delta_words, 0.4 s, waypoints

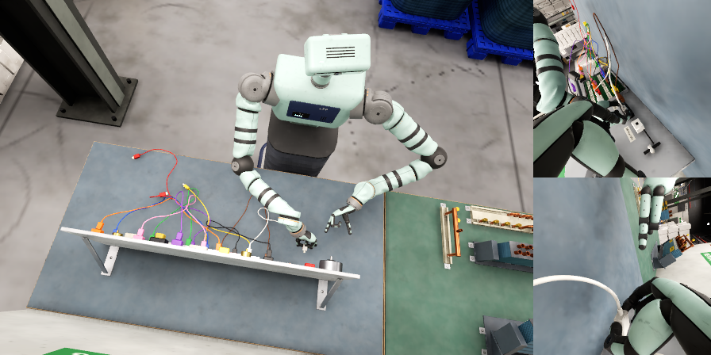R 231 1222 155, -8 87 -49, 99 1 -14, 6, tips 15 26 91, 15 52 92, 5 38 53. L 365 1189 218, -6 34 -94, 100 0 -6, 61, tips 13 10 103, 13 -89 104, 5 -37 62. Base. Camera 1290, 6 93 35, 100 -6 0

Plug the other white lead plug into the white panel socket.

R right 1 down 9 near 31 tipaway 0 close 6t502521487i505478484m500500500 L right 0 close 1t500500501i500501500m500500499 B500500500
